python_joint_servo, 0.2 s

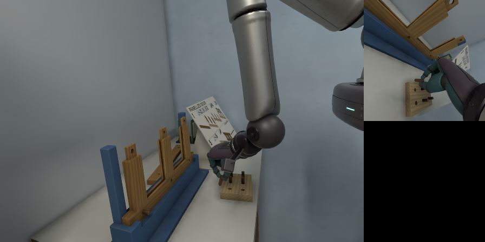R joints -18 62 8 123 63 -61 -22, 437 25 82, 7 -36 -93, 90 -38 22, 0, tips 15 36 125, 16 56 126, 7 45 65, -10 43 57, -22 42 52. Torso joints 821. Base. Camera 314 571 377, 39 -90 -21, -92 -38 -9
arm.servo_j([-0.317, 1.080, 0.147, 2.139, 1.100, -1.060, -0.376])
arm.gripper.move(0.000)
arm.move_thumb(0.015, 0.036, 0.125)
arm.move_index(0.016, 0.056, 0.126)
arm.move_middle(0.007, 0.045, 0.065)
arm.move_ring(-0.010, 0.043, 0.057)
arm.move_little(-0.022, 0.042, 0.052)
torso.move(0.821)
base.move(0.000, 0.000, 0.000)

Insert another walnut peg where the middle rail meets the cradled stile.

arm.servo_j([-0.347, 1.118, 0.179, 2.108, 1.136, -1.173, -0.173])
arm.move_thumb(0.016, 0.046, 0.122)
arm.move_index(0.017, 0.047, 0.123)
